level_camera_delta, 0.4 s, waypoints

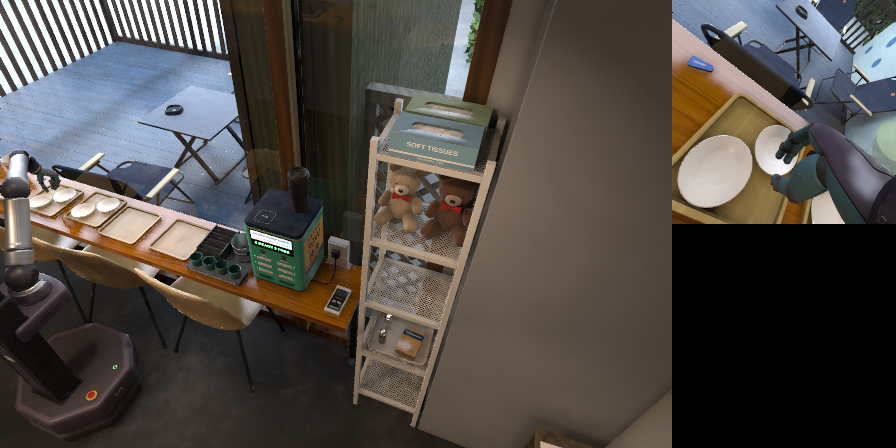R -1455 1382 1737, -9 97 -23, 39 25 89, 21, tips 15 29 124, 24 65 125, 6 65 125, -10 40 66, -22 39 60. Base. Camera 1474, 0 68 73, 100 0 0

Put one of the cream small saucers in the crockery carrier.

R442503529499496502501t500500500i500500500m500500500r500501500l500500500 B500500500
